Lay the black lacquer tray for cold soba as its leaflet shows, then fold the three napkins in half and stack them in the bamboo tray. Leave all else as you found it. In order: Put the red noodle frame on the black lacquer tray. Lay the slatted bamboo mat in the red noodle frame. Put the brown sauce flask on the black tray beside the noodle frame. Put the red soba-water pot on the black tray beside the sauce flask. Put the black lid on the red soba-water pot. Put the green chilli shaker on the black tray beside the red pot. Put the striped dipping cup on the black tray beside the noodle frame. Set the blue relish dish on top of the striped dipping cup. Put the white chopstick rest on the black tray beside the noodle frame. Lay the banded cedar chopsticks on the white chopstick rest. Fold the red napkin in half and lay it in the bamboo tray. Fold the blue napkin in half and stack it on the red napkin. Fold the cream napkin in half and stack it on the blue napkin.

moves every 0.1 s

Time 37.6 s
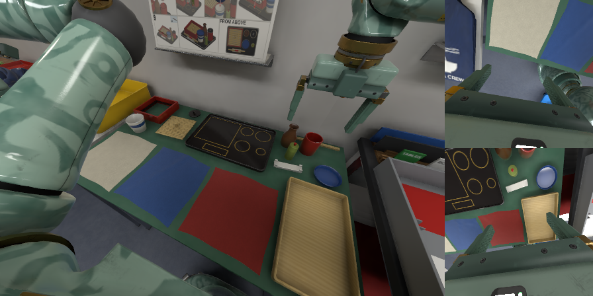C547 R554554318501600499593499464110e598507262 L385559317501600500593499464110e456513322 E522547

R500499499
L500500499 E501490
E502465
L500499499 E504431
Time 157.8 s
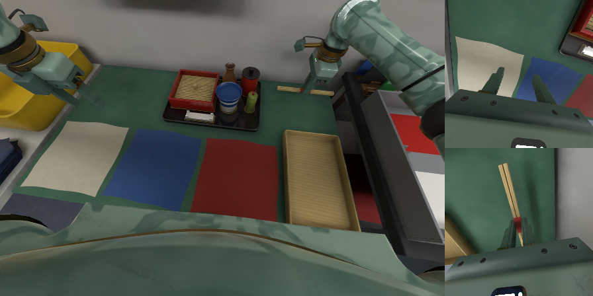C564 R573600355500600502514498599013e603551288 L412575318501600509600500490060e364531259 E506564

R484492465
R482497465498499501500
R482499464
R481499464
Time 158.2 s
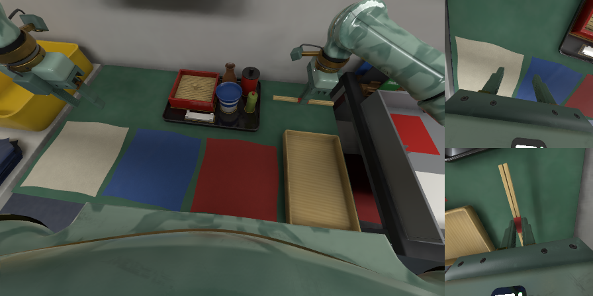C564 R566598340500600501513499599013e611550283 L412575318501600509600500490060e364531259 E506564

R480498465
R477498468
R471499475
R465499482
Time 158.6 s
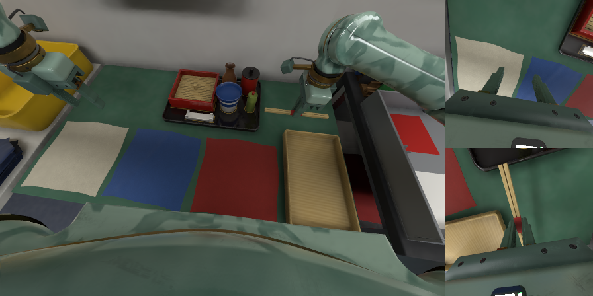C564 R556597327500600501513499599013e612549281 L412575318501600509600500490060e364531259 E506564

R461499491499500500500e480502518
R461499498
R461500502
R461500503
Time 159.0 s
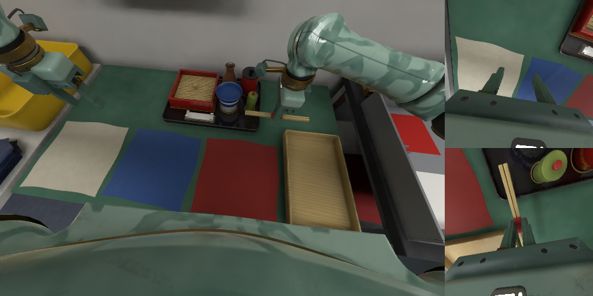C564 R540597325500600500513500599013e602549289 L412575318501600509600500490060e364531259 E506564

R461500502
R460499503
R460499503
R461499503e466502513
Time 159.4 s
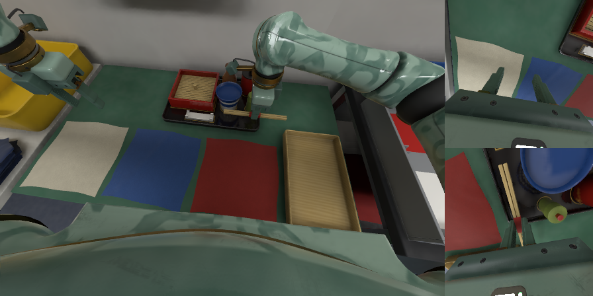C564 R523597326500600499513501599013e588548297 L412575318501600509600500490060e364531259 E506564

R461500503
R461500503
R461500503
R461499503
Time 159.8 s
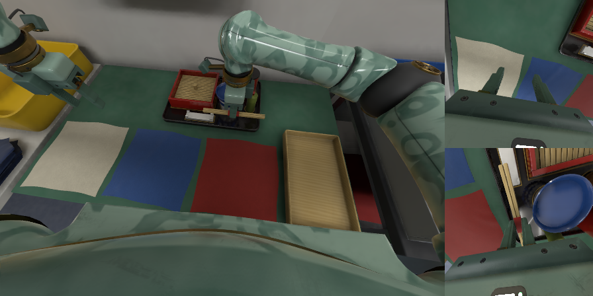C564 R506597328500600500513500599013e573548302 L412575318501600509600500490060e364531259 E506564

R461499503
R461499503500500501500
R462500503
R465501503
